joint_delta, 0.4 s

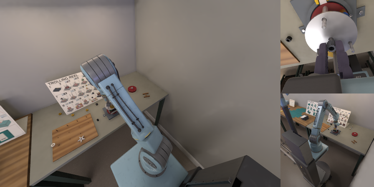R joints -17 37 -18 106 5 46 -19, 556 33 912, -1 0 -100, -8 -100 0, 14. Torso joints 521. Base. Camera 5 135 1512, 57 -44 -70, -61 -79 0

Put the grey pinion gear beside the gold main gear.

R504511505503510483501486
